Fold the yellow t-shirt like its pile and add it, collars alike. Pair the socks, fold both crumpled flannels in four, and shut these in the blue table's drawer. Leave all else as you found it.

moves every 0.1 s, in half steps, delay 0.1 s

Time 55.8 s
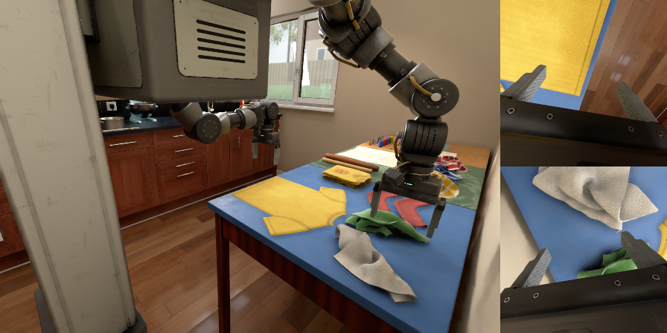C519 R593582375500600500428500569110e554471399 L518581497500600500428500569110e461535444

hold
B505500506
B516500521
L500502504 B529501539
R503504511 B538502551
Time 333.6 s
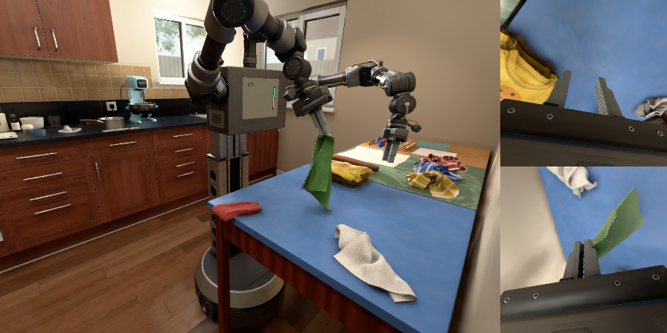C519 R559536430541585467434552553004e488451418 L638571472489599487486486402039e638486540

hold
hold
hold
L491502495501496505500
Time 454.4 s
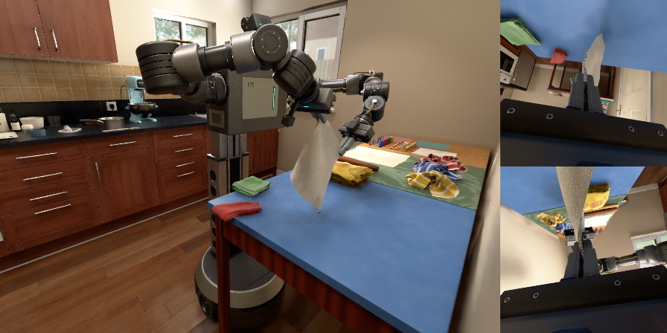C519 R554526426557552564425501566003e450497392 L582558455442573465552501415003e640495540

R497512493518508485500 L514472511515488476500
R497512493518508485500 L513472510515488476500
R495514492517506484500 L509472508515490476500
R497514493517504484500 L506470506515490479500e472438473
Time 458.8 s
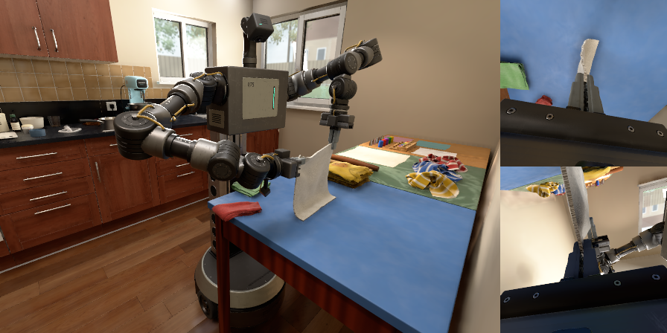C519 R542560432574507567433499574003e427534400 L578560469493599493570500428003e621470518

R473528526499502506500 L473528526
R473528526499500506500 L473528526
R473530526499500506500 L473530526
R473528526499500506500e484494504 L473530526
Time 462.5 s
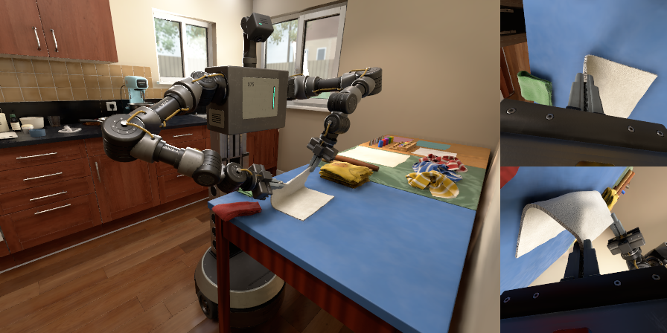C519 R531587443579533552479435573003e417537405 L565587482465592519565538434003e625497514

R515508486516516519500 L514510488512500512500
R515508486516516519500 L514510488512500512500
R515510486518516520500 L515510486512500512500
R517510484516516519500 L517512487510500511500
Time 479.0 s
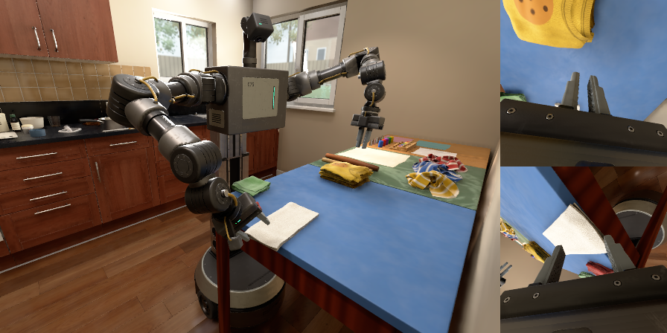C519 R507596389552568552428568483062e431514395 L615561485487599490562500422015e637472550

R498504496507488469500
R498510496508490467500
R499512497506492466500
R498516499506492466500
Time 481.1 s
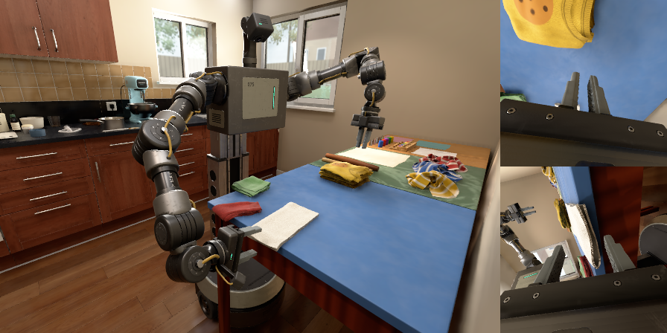C519 R508605390568523569484597484062e440539399 L615561485487599490562500422015e637472550

R524508526
R520506524
R518506520
R514504515
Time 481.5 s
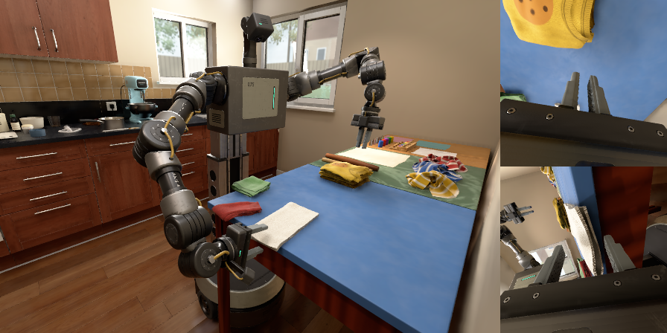C519 R512607395568523570484597484062e440540399 L615561485487599490562500422015e637472550

R512504512
hold
hold
hold
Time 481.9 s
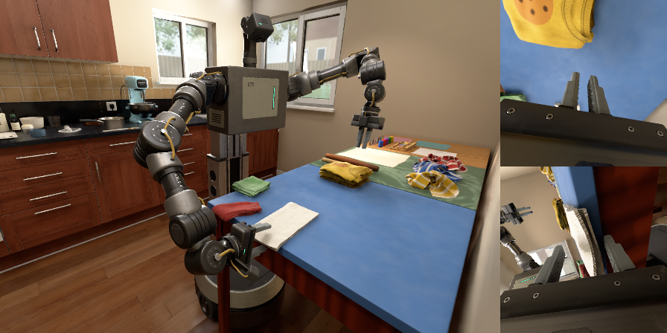C519 R514607397568523569484597484062e440541399 L615561485487599490562500422015e637472550

R500498500498500499460
R500498500498500499460
R500498500500500500460
hold
R500500500500500500460
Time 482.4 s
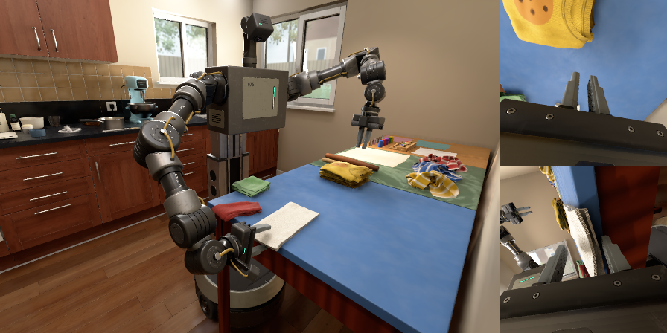C519 R514607397568523569484597484041e440540399 L615561485487599490562500422015e637472550

R500500500500500500467
hold
hold
hold
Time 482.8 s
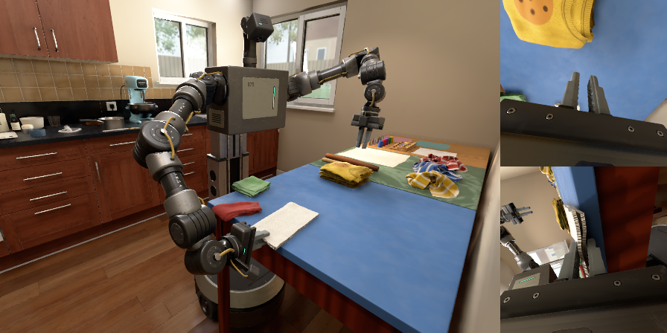C519 R514607397568523569484597484005e440540399 L615561485487599490562500422015e637472550

hold
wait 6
R502492501495500504500
R501484503490498508500
R502472504483498516500
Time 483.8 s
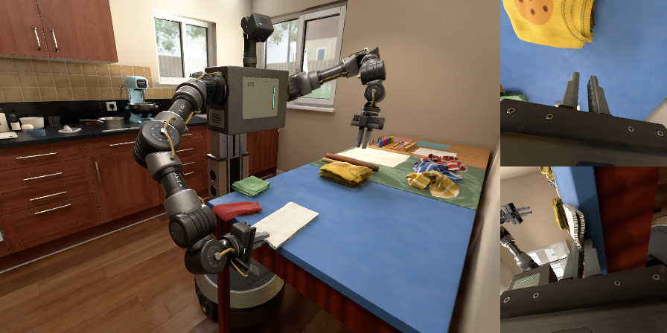C519 R514606397568525569483597482005e439537398 L615561485487599490562500422015e637472550

R504466505479498523500
R508462507476498525500
R508464510476498525500
R511464513474498524500
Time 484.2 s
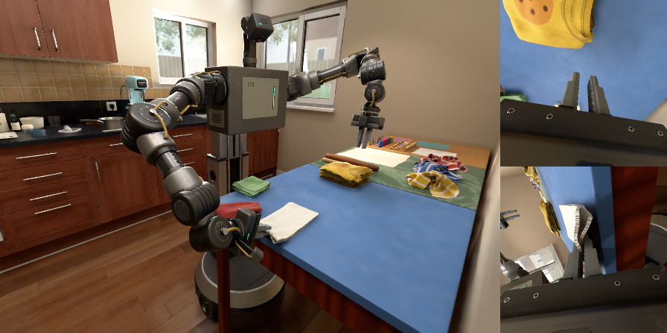C519 R516600398562544565470590469005e434524395 L615561485487599490562500422015e637472550

R512464514474498524500
R515466518474500524500
R518468520476500525500
R520468524475500527500
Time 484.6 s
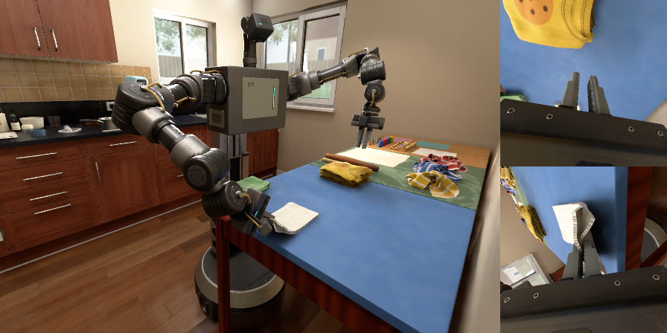C519 R518593401554563556456577454005e433513394 L615561485487599490562500422015e637472550

R522470525473498526500
R524472526474500524500
R526476527476500525500
R527478528476500525500e558454493
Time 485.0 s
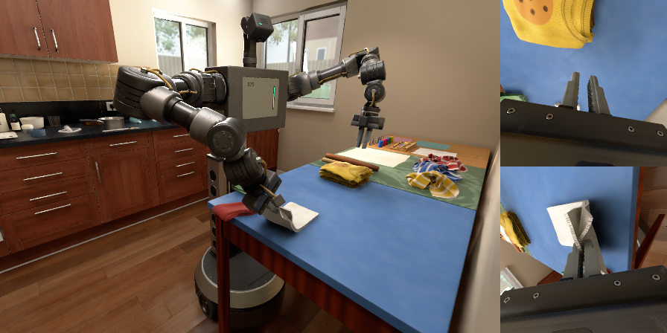C519 R522588406542580544445560442005e439505393 L615561485487599490562500422015e637472550

R527480528474498524500e570450496
R528484531474500524500
R529488534474500524500
R529492534474500524500
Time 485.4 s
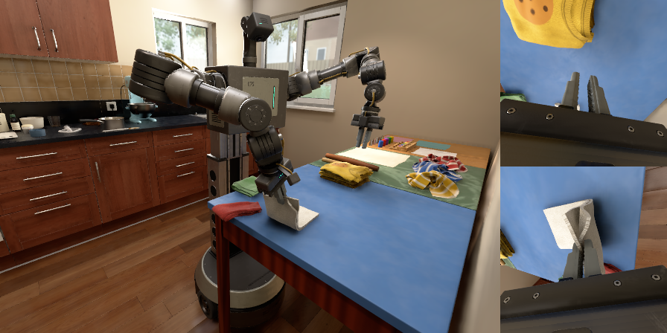C519 R528584412528592529437540434005e453496392 L615561485487599490562500422015e637472550

R530494532474500524500
R530498532474500524500
R530502532475500527500
R530502532475500527500
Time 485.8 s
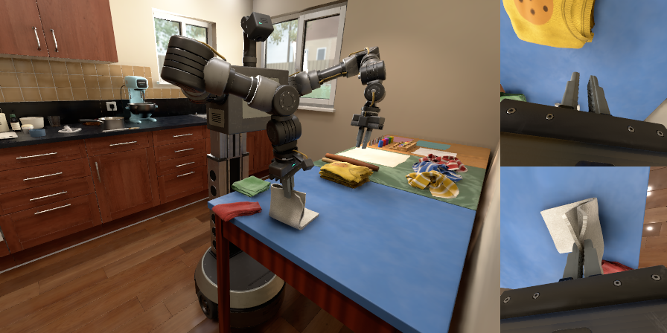C519 R534583418513598513432518429005e473490395 L615561485487599490562500422015e637472550

R528502531474500524500
R526506530474500524500
R525512529474500524500e620488561
R525516529474500524500e621484574
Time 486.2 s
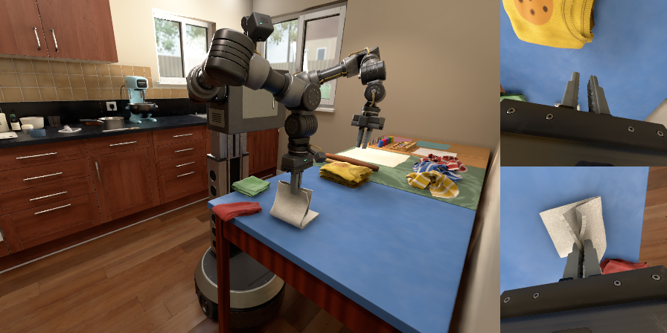C519 R539584424496600496431494428005e497487404 L615561485487599490562500422015e637472550

R524518526474498524500e618486583
R523520523475500527500e614496590
R519524523475500527500e608506596
R518526520474500524500e599514600
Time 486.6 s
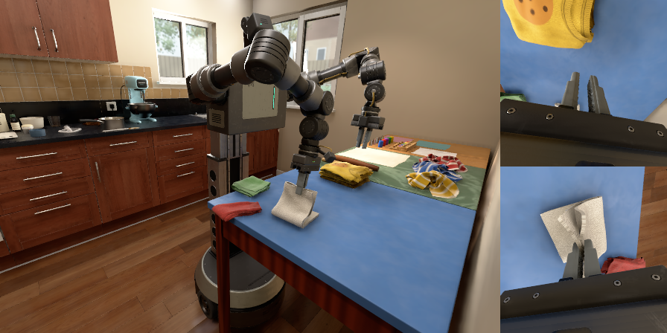C519 R544588429479596479434471431005e519486421 L615561485487599490562500422015e637472550

R516528517474500524500e588526598
R512532514476500520500
R511534513480500518500
R508536510483498516500
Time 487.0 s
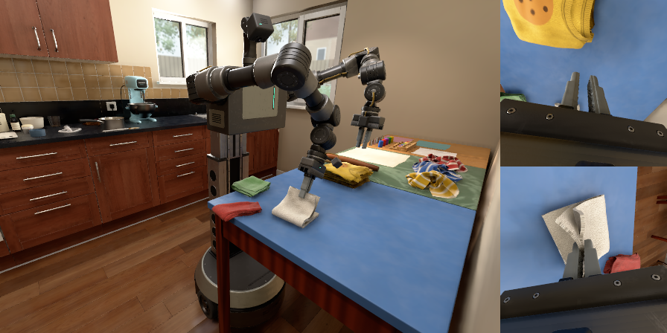C519 R547594432465587464440450437005e533493438 L615561485487599490562500422015e637472550

R505534508488498512500
R504530505490500508500
R502522504492500505500
R500512500
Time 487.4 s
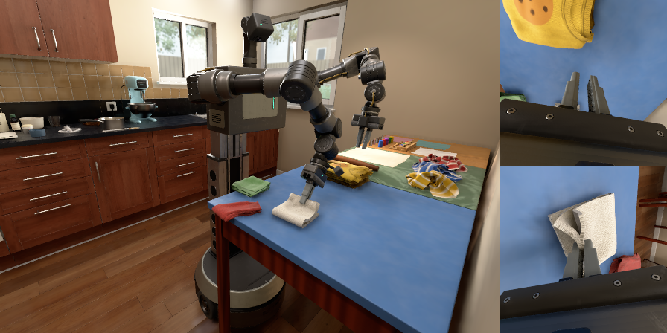C519 R548601434459581458444441441005e539501446 L615561485487599490562500422015e637472550

hold
hold
hold
R500500500
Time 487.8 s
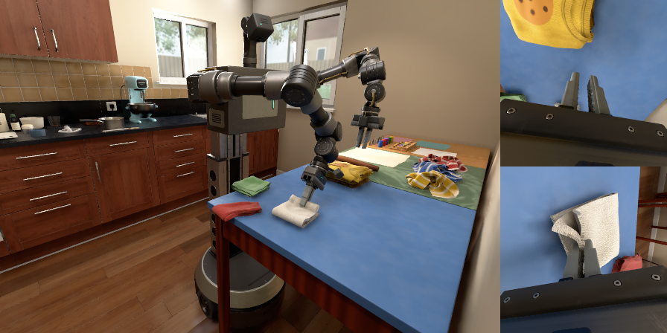C519 R548602434459580457445441442005e539502446 L615561485487599490562500422015e637472550

hold
hold
R500500500499500502515
hold
hold
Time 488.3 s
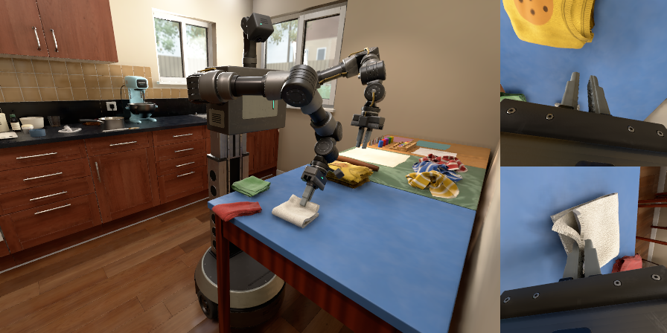C519 R548602434459580457445440442020e539502447 L615561485487599490562500422015e637472550

R498500499500500500500
hold
hold
hold
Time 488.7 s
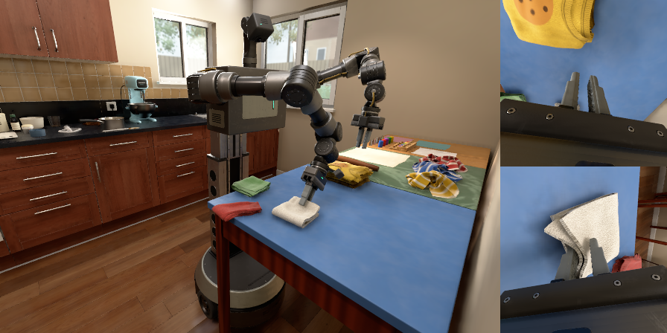C519 R548602434459580457445440442020e539502447 L615561485487599490562500422015e637472550

R501496503
R504492505501502498500
R510490511
R512488514
R516490519
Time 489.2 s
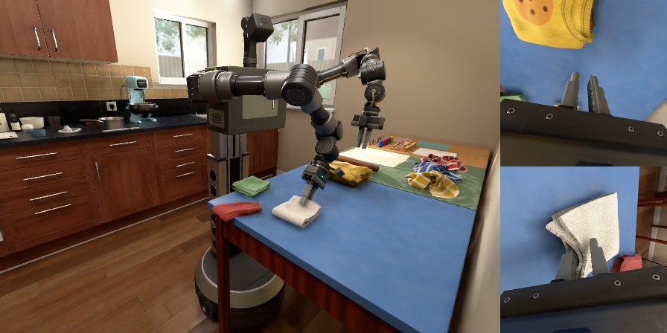C519 R549600435459581457444441442020e539501448 L615561485487599490562500422015e637472550

R518490520
R516490519501498498500
R513488513504496498500
R509486508506492494500
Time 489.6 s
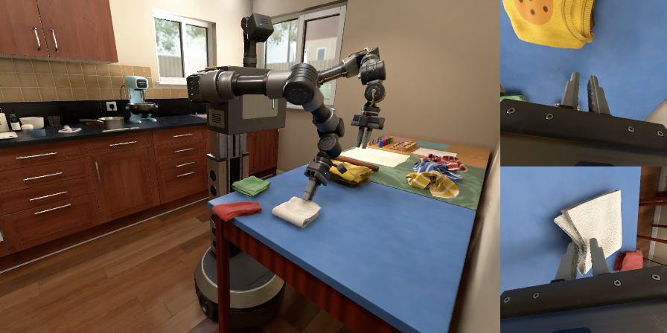C519 R553598439460581457444441441020e541500451 L615561485487599490562500422015e637472550

R508484507510490492500
R506480506512488491500
R506478506513488489500
R504476505511490490500
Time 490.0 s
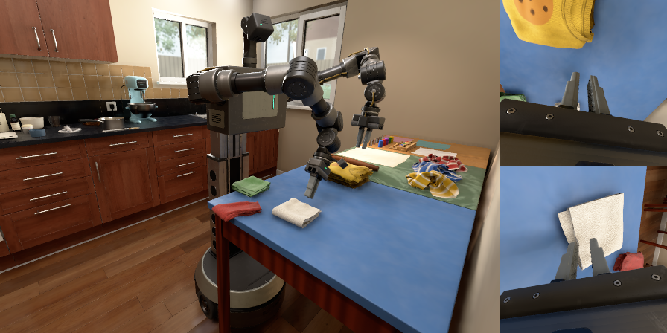C519 R554595440467586460446448434020e537493445 L615561485487599490562500422015e637472550

R503478507510492492500
R502482504508494495500
R501488503505494496500
R502494501504496498500
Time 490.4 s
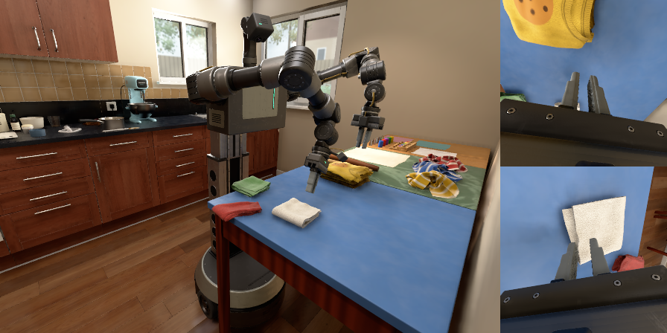C519 R555591441473589464447455428020e535489441 L615561485487599490562500422015e637472550

hold
hold
hold
R498500499503494499530
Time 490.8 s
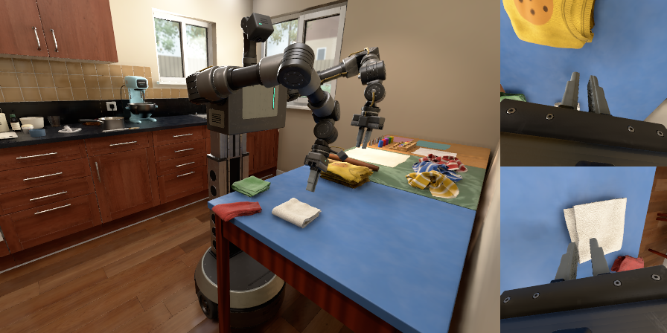C519 R555590441475590465448456427020e534488441 L615561485487599490562500422015e637472550

R497500498507488500500
R493500496512480500500
R492502498513474501500
R493502496516470500500
